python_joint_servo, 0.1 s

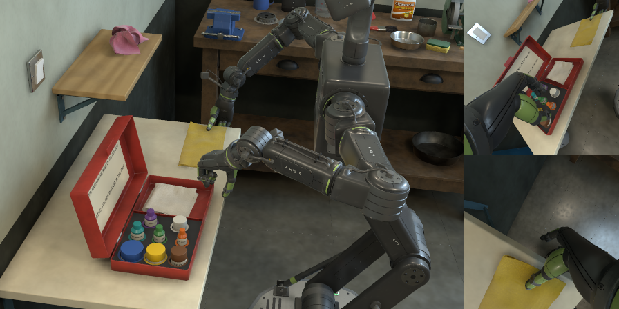R joints 85 71 -123 98 -92 34 -56, 444 -335 805, 26 75 -60, 8 -64 -77, 96, tips 16 -13 123, 23 101 126, 6 106 126, -10 40 66, -21 39 59. L joints 82 105 -74 129 108 -54 -17, 339 337 1054, 8 -6 -100, -78 62 -10, 39, tips 15 -20 125, 23 -74 125, 6 -74 125, -10 -40 66, -22 -40 59. Torso joints 439. Base. Camera 210 1626 1965, 6 -84 -53, -99 -10 5
right.servo_j([1.490, 1.236, -2.146, 1.712, -1.607, 0.595, -0.984])
right.gripper.move(0.096)
right.move_thumb(0.016, -0.013, 0.123)
right.move_index(0.023, 0.101, 0.126)
right.move_middle(0.006, 0.106, 0.126)
right.move_ring(-0.010, 0.040, 0.066)
right.move_little(-0.021, 0.039, 0.059)
left.servo_j([1.424, 1.830, -1.288, 2.260, 1.879, -0.935, -0.289])
left.gripper.move(0.039)
left.move_thumb(0.015, -0.020, 0.125)
left.move_index(0.023, -0.074, 0.125)
left.move_middle(0.006, -0.074, 0.125)
left.move_ring(-0.010, -0.040, 0.066)
left.move_little(-0.022, -0.040, 0.059)
torso.move(0.439)
base.move(0.000, 0.000, 0.000)

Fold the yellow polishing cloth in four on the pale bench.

right.servo_j([1.486, 1.237, -2.144, 1.704, -1.592, 0.595, -1.001])
right.gripper.move(0.086)
right.move_thumb(0.015, -0.008, 0.125)
right.move_index(0.024, 0.105, 0.124)
left.gripper.move(0.040)
left.move_index(0.023, -0.073, 0.125)
left.move_little(-0.021, -0.040, 0.058)
